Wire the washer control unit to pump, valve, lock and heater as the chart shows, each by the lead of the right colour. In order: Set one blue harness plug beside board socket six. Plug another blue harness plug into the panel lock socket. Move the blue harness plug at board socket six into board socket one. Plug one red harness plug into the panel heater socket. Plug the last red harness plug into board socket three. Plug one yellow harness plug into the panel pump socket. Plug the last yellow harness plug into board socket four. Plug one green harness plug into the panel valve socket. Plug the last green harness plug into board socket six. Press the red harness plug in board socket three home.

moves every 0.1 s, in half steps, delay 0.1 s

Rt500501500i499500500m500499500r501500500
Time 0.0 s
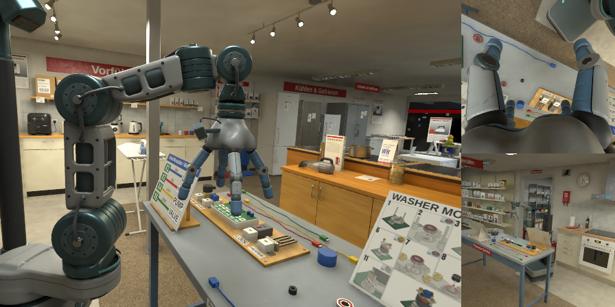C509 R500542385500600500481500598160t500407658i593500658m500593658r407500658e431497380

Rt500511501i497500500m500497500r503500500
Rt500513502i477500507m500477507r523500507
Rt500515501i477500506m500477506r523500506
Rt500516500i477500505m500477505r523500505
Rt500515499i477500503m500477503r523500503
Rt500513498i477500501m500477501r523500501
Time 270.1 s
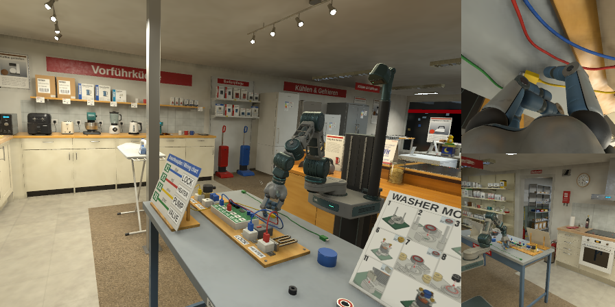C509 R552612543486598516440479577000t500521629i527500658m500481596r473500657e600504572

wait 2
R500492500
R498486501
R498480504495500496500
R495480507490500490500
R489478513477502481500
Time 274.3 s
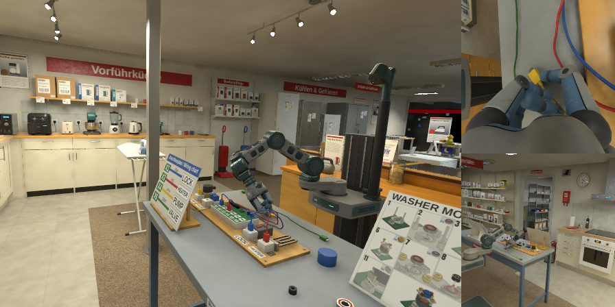C509 R551613543557576470432565535000t500521629i517500655m500481596r483500655e558531591

hold
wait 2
R501490502
R504480502
R505472504501500502500
R505466504500498504500
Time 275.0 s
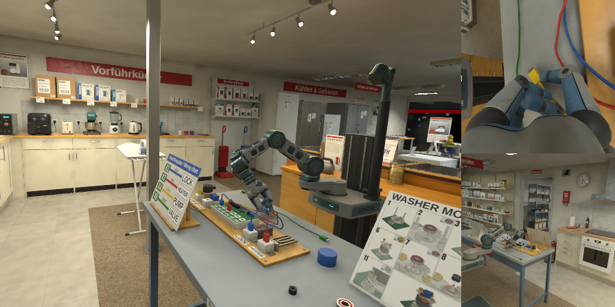C509 R551610543557577470432564535000t500521629i517500655m500481596r483500655e558530592

R505456504500494512500
R507448505500488521500
R504440502500482532500
R499432498499478542500
R488428491499476549500e596426518
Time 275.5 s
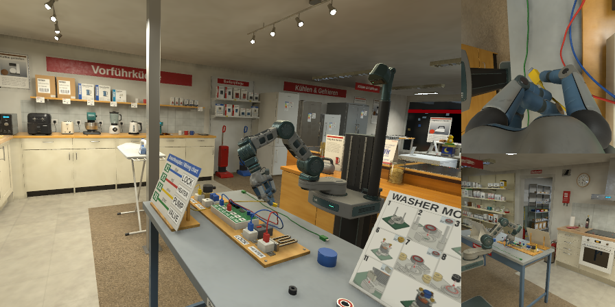C509 R552596544541588476416547526000t500521629i517500655m500481596r483500655e574512593

R478428482501474553500e593442518
R464434474502474555500
R455440466500474556500
R449446460500472556500
R446452459501472557500
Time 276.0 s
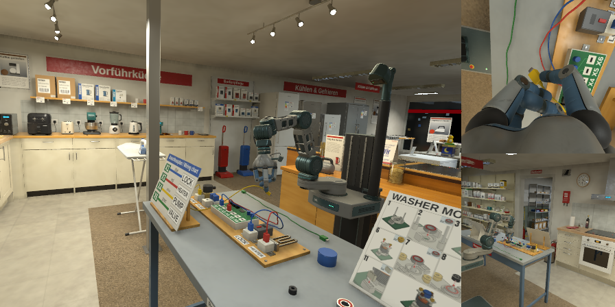C509 R541580538501598481400502504000t500521629i516500655m500481596r483500655e593502595

R444458459501474557500
R441464458501474557500
R437474458501474557500
R433486456501474557500
R431498457499474558500
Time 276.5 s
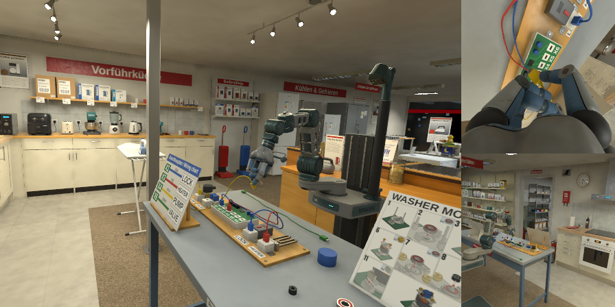C509 R525571527459588477413455480000t500521629i516500655m500481596r483500655e601500592

R430510459500474556500
R433526465499476549500
R441542470499480542500
R463558484499486531500
R487564498499492519500
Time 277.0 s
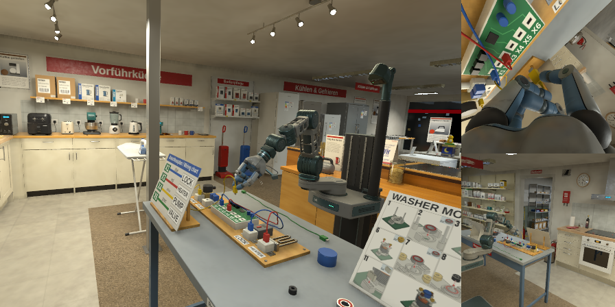C509 R509578519434567467442426466000t500521629i516500655m500481596r483500655e597502587

R500562507498496508500
R503556510
R504548511
R506540510
R505530509
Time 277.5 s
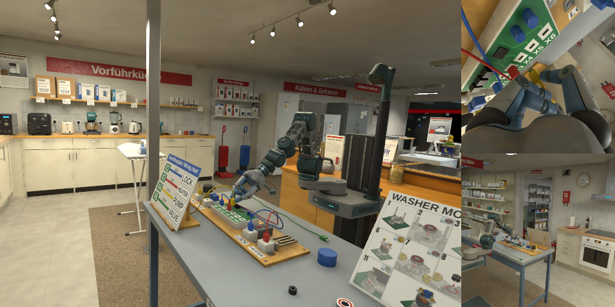C509 R509591521432564465446424466000t500521629i516500655m500481596r483500655e594505584

R503522505
R502512503
R501506502
hold
hold
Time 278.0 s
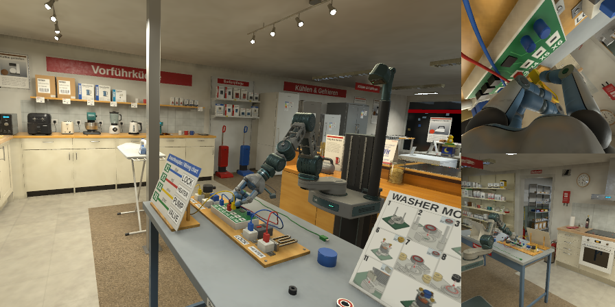C509 R510594522432564465445424466000t500521629i516500655m500481596r483500655e593505583

hold
R500504500500498500500
R501510502499496498500
R501512502
R500510500
R501508497
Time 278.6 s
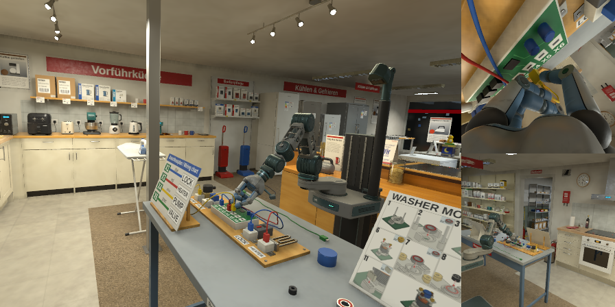C509 R510596522433565464445424465000t500521629i516500655m500481596r483500655e592506583

R502510499
R500512500
R498512501
R497510499
hold
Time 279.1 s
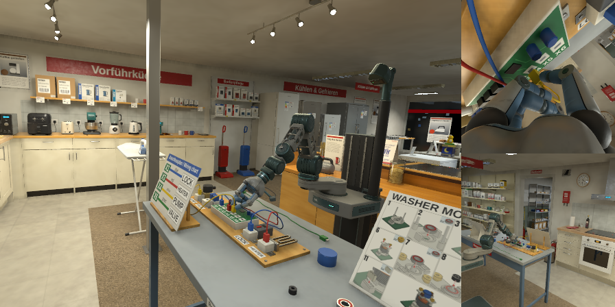C509 R510598522433564463446423465000t500521629i516500655m500481596r483500655e591507582

hold
hold
hold
hold
hold
R498508501
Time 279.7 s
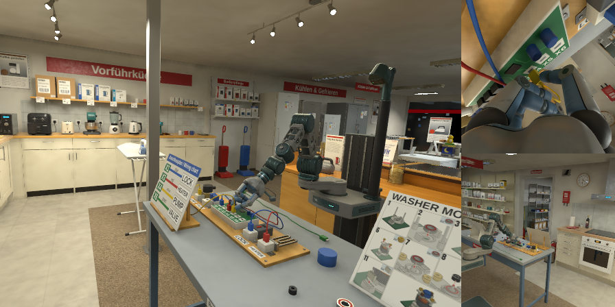C509 R510598522433564463446423465000t500521629i516500655m500481596r483500655e591507582

R500510500
R499512498
R497514499
R496516500
R497516502
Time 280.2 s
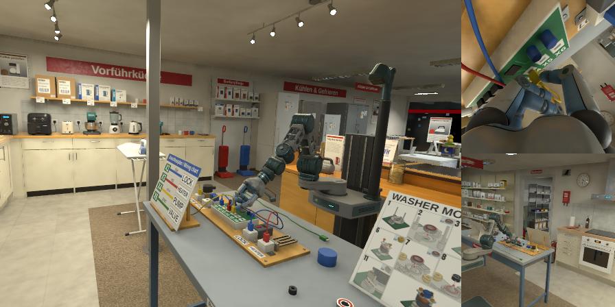C509 R510599522433564463446423465000t500521629i516500654m500481596r483500655e591507581

hold
hold
hold
hold
Rm500495502
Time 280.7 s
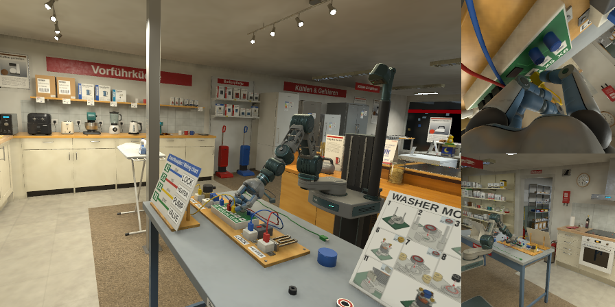C509 R510600522433564464446424465000t500521629i517500655m500482596r483500655e590507581

hold
hold
hold
hold
hold
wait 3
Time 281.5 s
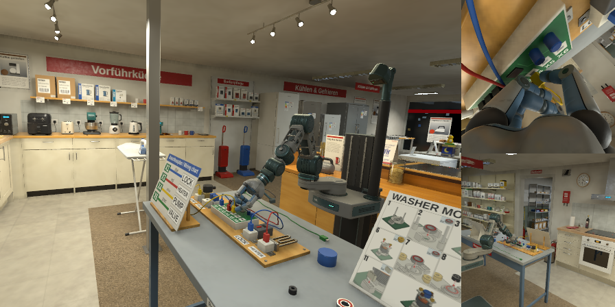C509 R510600522433564464446424465000t500521629i517500655m500482596r484500655e590507581

hold
hold
hold
hold
hold
hold
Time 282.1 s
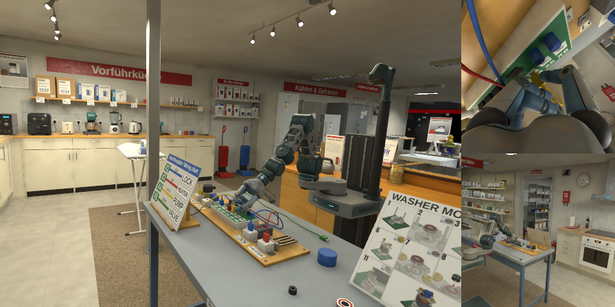C509 R510600522433564464446424465000t500521629i517500655m500482596r483500655e590507581

hold
hold
hold
hold
hold
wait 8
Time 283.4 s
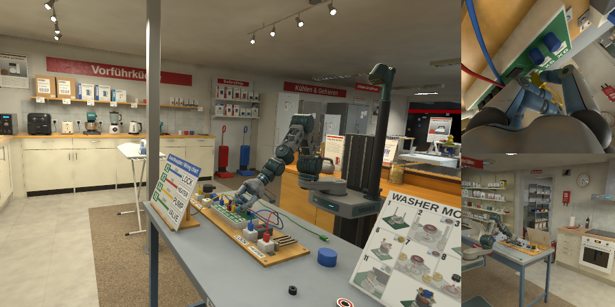C509 R510600522433564464446424465000t500521629i517500655m500482596r483500655e590507581

hold
hold
hold
hold
hold
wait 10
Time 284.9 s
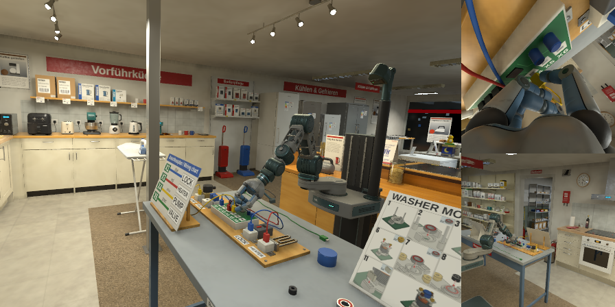C509 R510600522433564464446424465000t500521629i517500655m500482596r483500655e590507581

Rt500502497m500499500
R498502501i488500494r512500494
hold
Rm500499500
Rt500502498
hold
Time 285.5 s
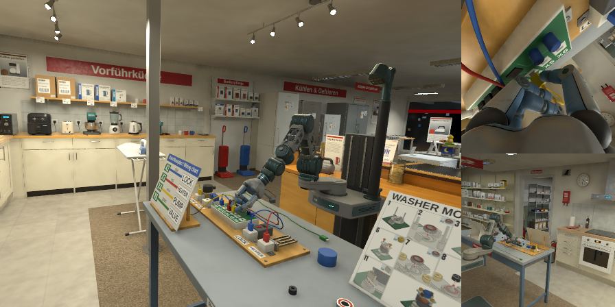C509 R510600522433564464446424465000t500521628i517500655m500482595r483500655e590507581

hold
hold
hold
hold
hold
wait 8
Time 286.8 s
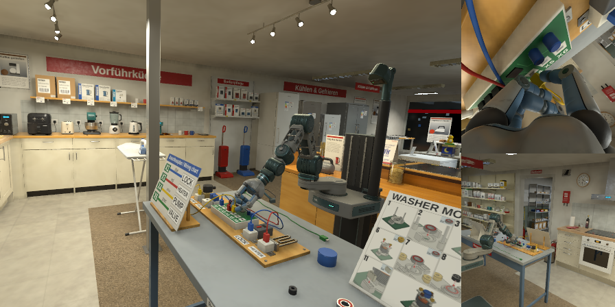C509 R510600522433564464446424465000t500521628i517500655m500482595r483500655e590507581

hold
hold
hold
hold
hold
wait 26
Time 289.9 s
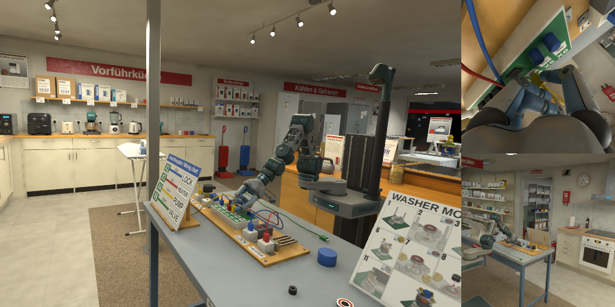C509 R510600522433564464446424465000t500521628i517500655m500482595r483500655e590507581

hold
hold
hold
hold
hold
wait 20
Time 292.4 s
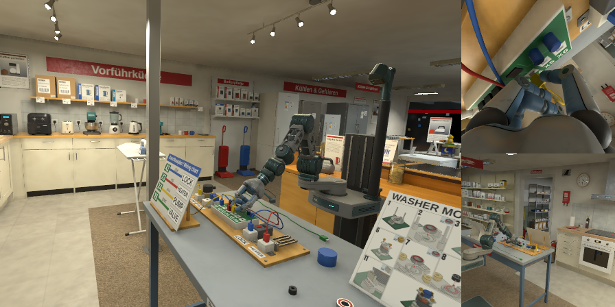C509 R510600522433564464446424465000t500521628i517500655m500482595r483500655e590507581

Rt500499502m500499500
hold
Ri492500497r508500497
Rt500500501i492500496
Rt500500501
Rt500500501
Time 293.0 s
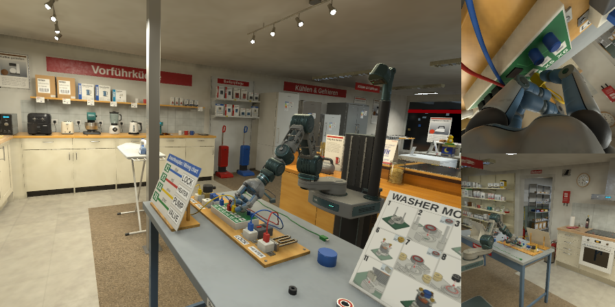C509 R510600522433564464446424465000t500519631i518500656m500482595r483500656e590507581

Rt500500501
hold
hold
hold
hold
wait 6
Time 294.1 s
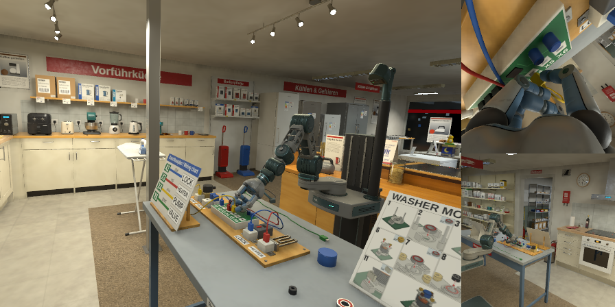C509 R510600522433564464446424465000t500519632i518500656m500482595r483500656e590507581

hold
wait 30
Rt500498504m500495501
hold
Rm500495502
R498504501m500496502
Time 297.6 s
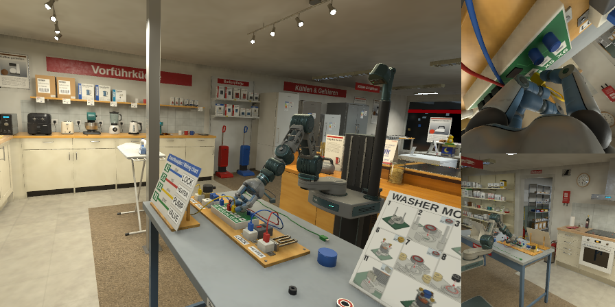C509 R510600522433564463446424465000t500517636i518500656m500480596r483500656e590507581

Rm500496502
hold
hold
Rt500503499i484500494r518500491
Ri483500492r519500490
hold
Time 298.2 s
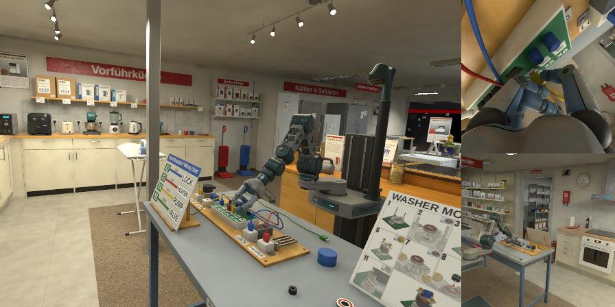C509 R510600522433564463446424465000t500515637i519500657m500480597r484500656e590507581

Rr517500490
hold
hold
Ri482500490
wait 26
Rt500500501
Rt500495506
Rt500495507
Rt500491511
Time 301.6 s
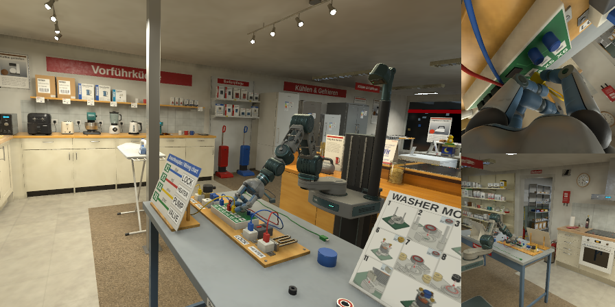C509 R510600522433564463446423465000t500514639i518500657m500479597r484500656e590507581

Rt500487514
Rt500485514
hold
Rt500499501
Rt500501499
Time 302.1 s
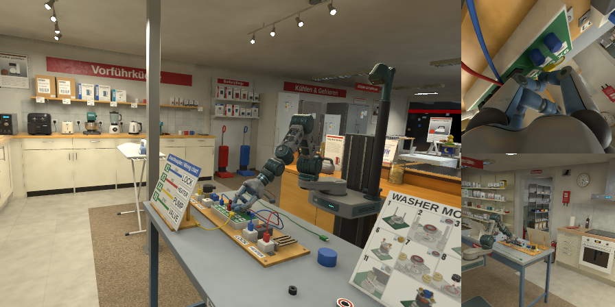C509 R510600522433565464446424465000t500508647i513500654m500479598r487500654e590508581

Rt500502498
Rt500501498
Rt500501499
hold
hold
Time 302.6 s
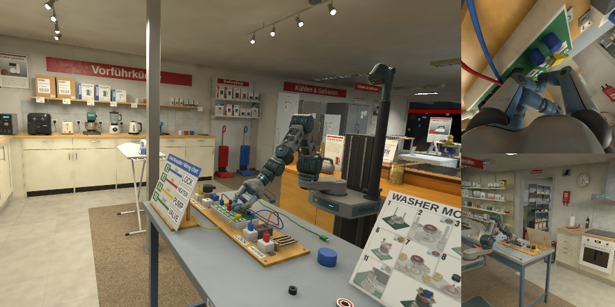C509 R510600522433565464446424465000t500509644i512500653m500478598r489500653e590508581

R501496497
R502490496
R503482494502500499500
R503478494503498498500m500498500
R503476489507492492500
R501476486513486486500
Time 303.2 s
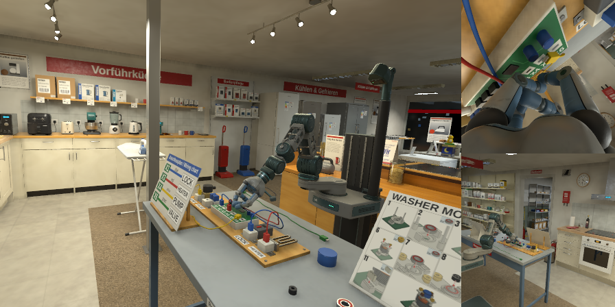C509 R511596521434566464445425463000t500509644i512500653m500478598r489500653e592506582

R499476478521478476500
R499476470528470468500
R502482467530464464500
R500492468532464463500
R500502472531466466500
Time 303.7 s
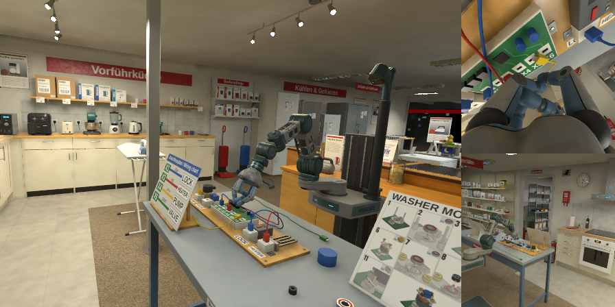C509 R511592514462587468442450436000t500509644i512500653m500478598r489500653e584510579

R503510477529468467500
R503512485523474475500
R501512490513484483500
R501508495507492492500
hold
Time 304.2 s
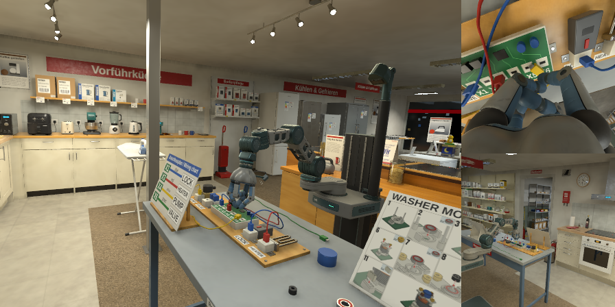C509 R513594510488597481450478416000t500509644i512500653m500478598r489500653e574523569

R502500499
R500498500500500500500
hold
R500500500
Rt500511488i515500504r486500504
Rt500519477r485500504
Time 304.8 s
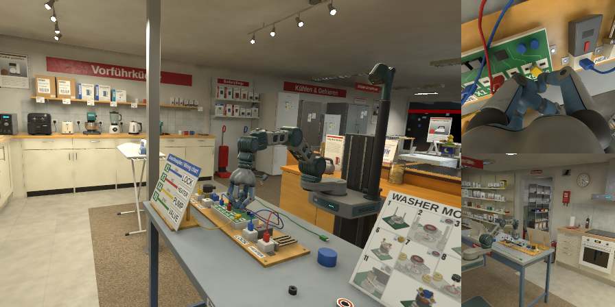C509 R513594510489598481451479416000t500509644i512500653m500478598r489500653e574523569

hold
hold
hold
hold
hold
hold
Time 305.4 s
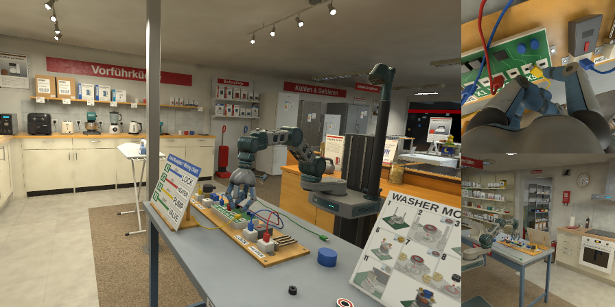C509 R513594510489598481451478416000t500521629i526500657m500481596r474500657e574523569

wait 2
R498518497
R496534493500502500500
R496540493
R497532495500502500500
R499518498
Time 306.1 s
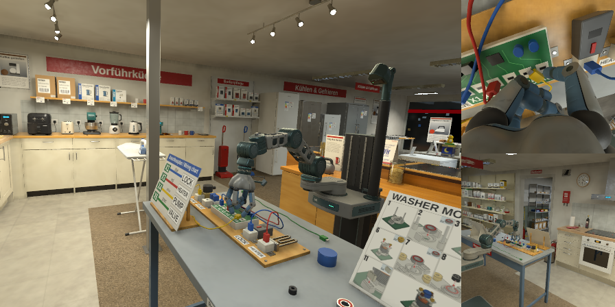C509 R512601509489598482450479416000t500521629i526500657m500481596r474500657e573526567

hold
R500500500
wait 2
Ri490500500r510500500
Ri480500491r520500491
Ri480500490r520500490
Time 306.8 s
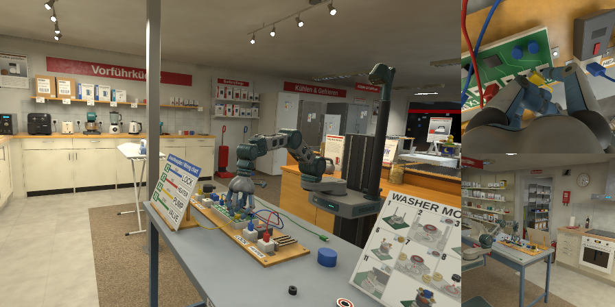C509 R512602508489598482449479416000t500521629i518500656m500481596r482500656e572526567

Ri481500489r519500489
Ri481500489r519500489
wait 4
R500486500
R498470501
R498452501498500501500
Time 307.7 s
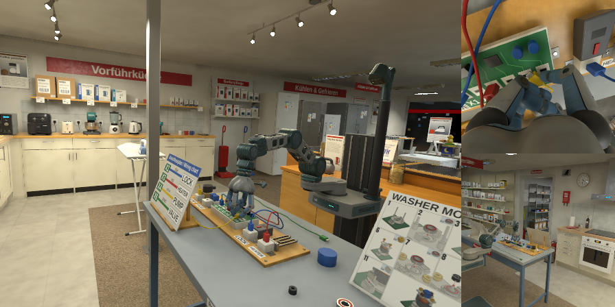C509 R512600508489598482449479416000t500521629i517500655m500481596r484500655e573525567

R496440505495500503500
R493426511488500507500
R484420525483500510500
R472430551477500513500
R459448577476500514500
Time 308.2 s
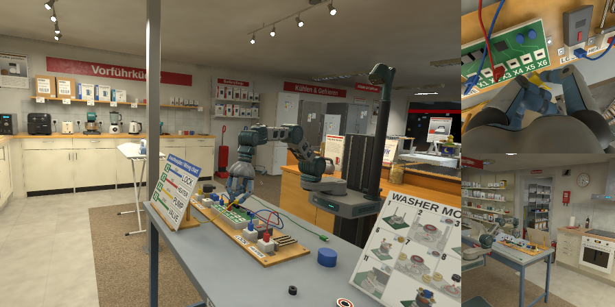C509 R509583512483595473451468419000t500521629i517500655m500481596r484500655e576516577

R448474595479500512500
R446492598484500509500
R446504598
R445506601
R453510603
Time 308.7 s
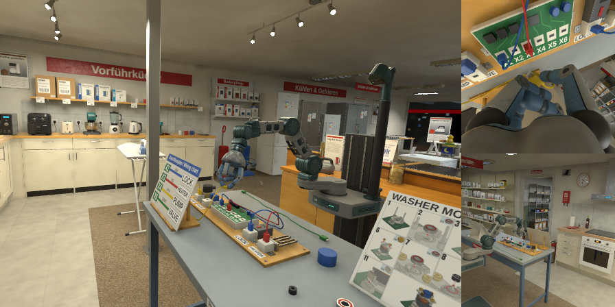C509 R496578536475588460454453424000t500521629i517500654m500481596r484500655e573513597

R469516603499502498500e484504565
R507526595497510499500
R543536586500524500500
R573542566500544500500
R588546553502562499500
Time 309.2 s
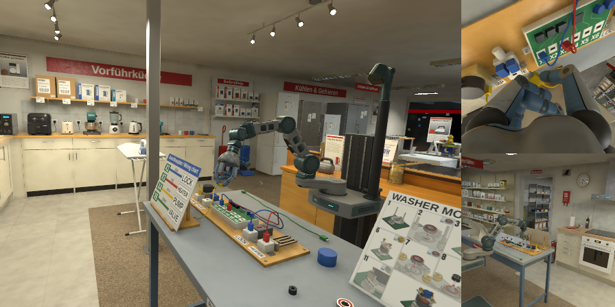C509 R496585560471588463445453431000t500521629i517500654m500481596r484500655e582506610

R596548551502580499500
R599550544502592499500
R601550527502602496500
R599550507503608494500
R594546475503610489500
